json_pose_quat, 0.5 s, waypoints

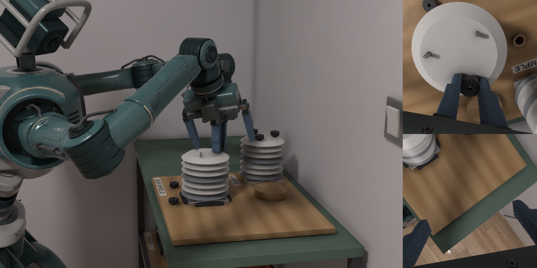R 435 -325 241, 33 22 -92, 87 -46 20, 110. L 491 -92 155, 0 0 -100, 63 78 0, 23. Base. Camera 77 -1545 582, 24 94 -25, 97 -24 0
{"right": {"position": [0.435, -0.325, 0.241], "rotation": [0.008, -0.829, -0.521, -0.203], "gripper": 0.110}, "left": {"position": [0.491, -0.092, 0.155], "rotation": [0.001, 0.332, 0.943, -0.001], "gripper": 0.023}, "base": [0.000, 0.000, 0.000]}

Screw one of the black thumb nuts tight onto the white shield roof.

{"right": {"rotation": [0.007, -0.829, -0.521, -0.204]}, "left": {"rotation": [0.001, 0.177, 0.984, -0.001], "gripper": 0.034}}
